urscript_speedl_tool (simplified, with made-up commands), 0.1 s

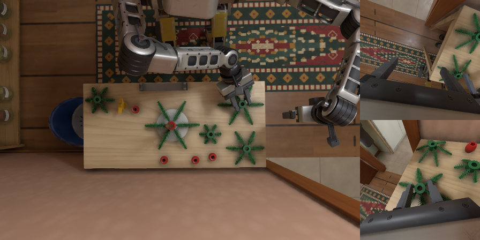R 195 990 68, 38 67 -64, -86 0 -51, 38. L 379 914 29, 0 100 0, -100 0 -7, 110. Camera 1836, -3 100 1, 100 3 0

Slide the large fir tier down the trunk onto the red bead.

right: speedl(in_tool([0.002, -0.003, 0.004, 0.00, 0.00, 0.00]), a=5)
right: rq_move(254)
left: speedl(in_tool([0.000, 0.000, 0.000, 0.00, 0.00, 0.00]), a=5)
left: rq_move(0)
